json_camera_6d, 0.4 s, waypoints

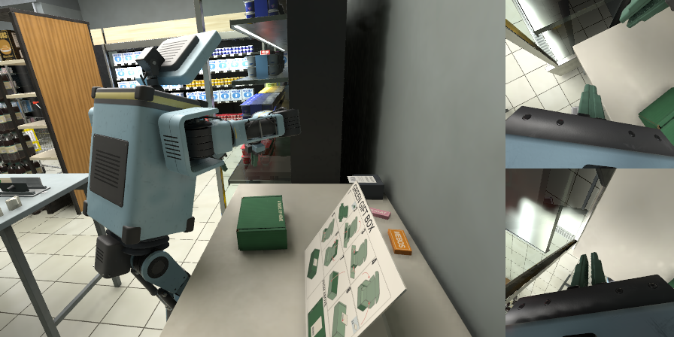R 8 -27 1393, 0 84 55, 55 46 -70, 7. L -136 -1 1336, 39 73 57, 64 22 -73, 0. Base. Camera 604, -7 -93 -35
{"right": {"position": [0.008, -0.027, 1.393], "rotation": [0.836, -0.304, 0.457, 0.549, 0.457, -0.700], "gripper": 0.007}, "left": {"position": [-0.136, -0.001, 1.336], "rotation": [0.657, -0.651, 0.381, 0.644, 0.222, -0.732], "gripper": 0.000}, "base": [0.000, 0.000, 0.000]}

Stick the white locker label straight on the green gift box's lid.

{"right": {"position": [0.080, -0.022, 1.364], "rotation": [0.951, -0.308, 0.008, 0.211, 0.631, -0.746], "gripper": 0.044}, "left": {"position": [-0.136, 0.000, 1.335], "rotation": [0.657, -0.650, 0.380, 0.644, 0.223, -0.731], "gripper": 0.000}, "base": [0.000, 0.000, 0.000]}
